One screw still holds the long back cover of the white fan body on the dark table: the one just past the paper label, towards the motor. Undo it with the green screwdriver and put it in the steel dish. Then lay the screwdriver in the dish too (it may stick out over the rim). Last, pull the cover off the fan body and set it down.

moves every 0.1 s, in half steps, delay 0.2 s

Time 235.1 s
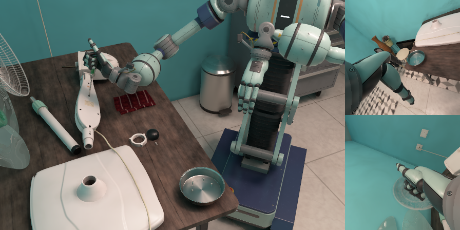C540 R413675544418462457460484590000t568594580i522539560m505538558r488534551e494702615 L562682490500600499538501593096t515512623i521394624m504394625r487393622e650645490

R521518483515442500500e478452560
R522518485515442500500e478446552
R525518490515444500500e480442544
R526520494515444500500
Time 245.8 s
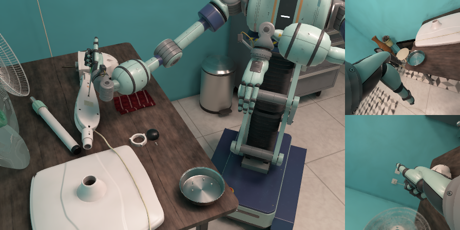C540 R410676559413467536536508593000t568594580i522539560m505537558r488534551e497689578 L562682490500600499538501593096t515512623i521394624m504394625r487393622e650644490

R505508474515450504500
R505508472517448505500e498530564
R507510473517444505500e491518572
R509510473517444505500
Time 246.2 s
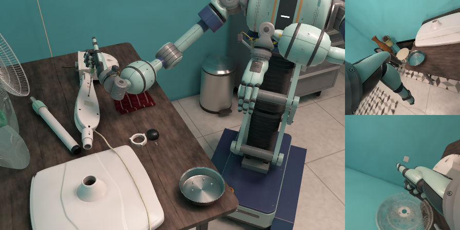C540 R410675553407463505506500600000t568594580i522539560m505538558r488534551e497700593 L562682490500600499538501593096t515512623i521394624m504394625r487393622e650645490

R513512474516444502500
R515514475516442502500
R516514477516442502500
R520516480516444502500e481466565
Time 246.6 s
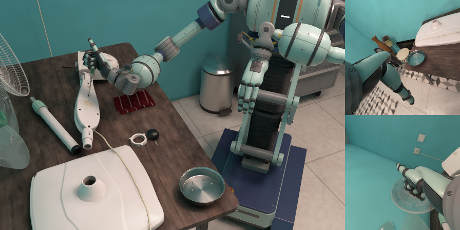C540 R412675545415462464467486593000t568594580i522539560m505538558r488534551e494702613 L562682490500600499538501593096t515512623i521394624m504394625r487393622e650645490

R521516483514444502500e478456560
R522518485515444500500e479450555
R523518490515444500500
R525518492515442500500
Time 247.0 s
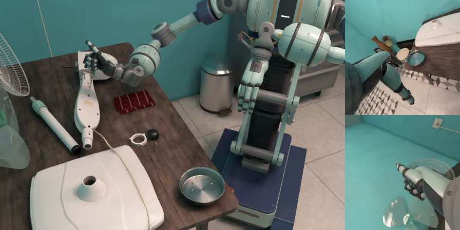C540 R417676538439468428433473569000t568594580i522539560m505538558r488534551e490693632 L562682490500600499538501593096t515512623i521394624m504394625r487393622e650645490

R525518498515444498500
R526518505515444498500e481428518
R529516510515444498500e481428503
R528516511515444498500e485438494
